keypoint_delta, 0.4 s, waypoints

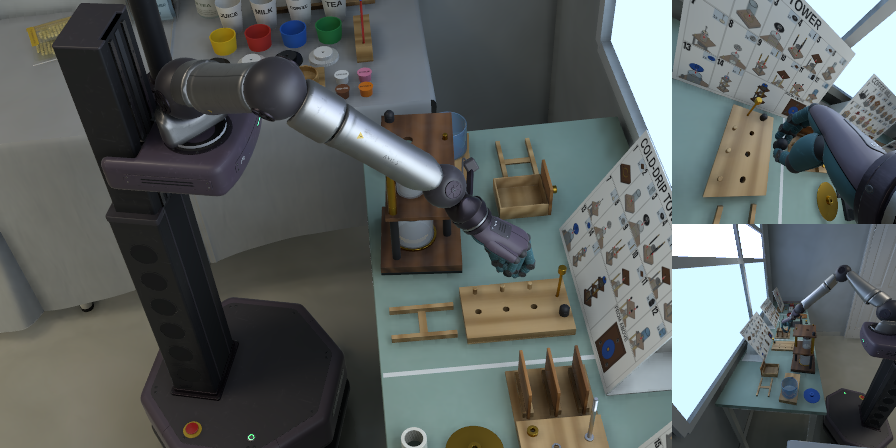R 187 1331 1142, 0 100 0, 96 0 -28, 12, tips 15 34 124, 24 61 125, 7 61 125, -10 43 56, -22 41 51. Base. Camera 1490, -7 72 69, 99 10 0

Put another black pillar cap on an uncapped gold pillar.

R396389551509501490487501511t500508498i499497499m500496498r500500500l501499501
